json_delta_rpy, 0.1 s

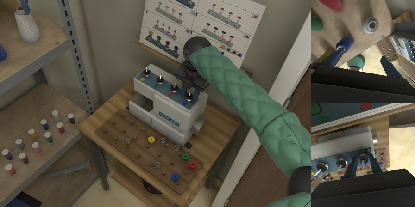R 832 -558 943, 0 0 -100, -66 -75 0, 36. L 902 -10 1260, 0 0 -100, 0 -100 0, 110. Camera 178 -373 1715, 63 -6 -78, -7 -100 2

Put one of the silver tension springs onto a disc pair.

{"right": {"position": {"x": -7.0, "y": 5.5, "z": 2.9}, "grip": 0.40}}
